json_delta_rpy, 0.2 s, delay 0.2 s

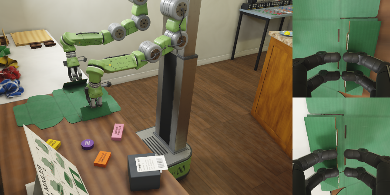R 527 -140 54, 0 34 -94, -1 94 34, 10, tips 18 -13 128, 18 12 128, -18 12 128, -18 -12 128. L 527 149 52, 0 -33 -94, 1 94 -33, 2, tips 19 9 126, 18 -9 125, -18 -9 125, -18 8 125. Base. Camera 912 1332 800, -45 -74 -50, -87 50 3

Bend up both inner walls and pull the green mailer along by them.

{"right": {"position": {"x": 24.1, "y": -20.6, "z": 17.1}, "rotation": {"roll": -1.0, "pitch": 0.2, "yaw": -0.1}, "grip": 0.17, "thumb": {"thumb_x": 0.0, "thumb_y": 2.9, "thumb_z": -0.7}}, "left": {"position": {"x": 24.7, "y": 20.8, "z": 16.9}, "rotation": {"roll": 1.0, "pitch": 0.0, "yaw": 0.1}, "grip": 0.19, "thumb": {"thumb_x": 0.0, "thumb_y": -0.8, "thumb_z": 0.0}}}
